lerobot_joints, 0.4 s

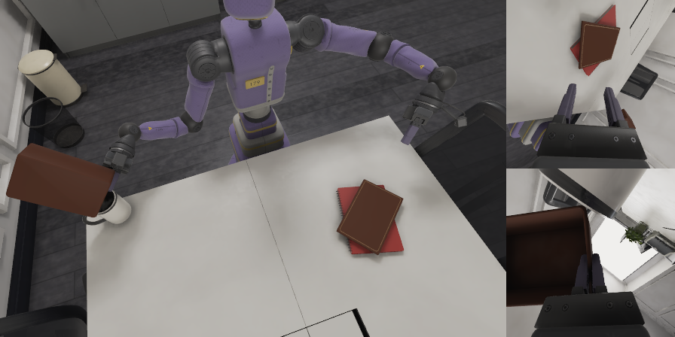R joints 10 19 70 107 -119 54 100, 307 -522 177, 90 -44 -3, 32 71 -62, 5. L joints 54 70 -31 74 -70 75 33, 441 325 159, 46 -57 -68, 43 -53 73, 42. Torso joints 264. Camera 744 -194 826, -48 9 -87, 31 95 -7
{"right_j1.pos": 9.8, "right_j2.pos": 19.3, "right_j3.pos": 69.7, "right_j4.pos": 107.4, "right_j5.pos": -119.0, "right_j6.pos": 54.0, "right_j7.pos": 100.1, "right_grip.pos": 7, "left_j1.pos": 54.3, "left_j2.pos": 69.7, "left_j3.pos": -30.9, "left_j4.pos": 74.1, "left_j5.pos": -69.7, "left_j6.pos": 74.6, "left_j7.pos": 33.2, "left_grip.pos": 62, "t1.pos": 263.7}

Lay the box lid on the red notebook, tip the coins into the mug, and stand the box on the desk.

{"right_j1.pos": 10.0, "right_j2.pos": 17.9, "right_j3.pos": 70.5, "right_j4.pos": 106.8, "right_j5.pos": -115.7, "right_j6.pos": 52.1, "right_j7.pos": 97.4, "right_grip.pos": 0, "left_j1.pos": 54.3, "left_j2.pos": 69.7, "left_j3.pos": -30.9, "left_j4.pos": 74.1, "left_j5.pos": -69.6, "left_j6.pos": 74.6, "left_j7.pos": 33.2, "left_grip.pos": 62, "t1.pos": 263.7}
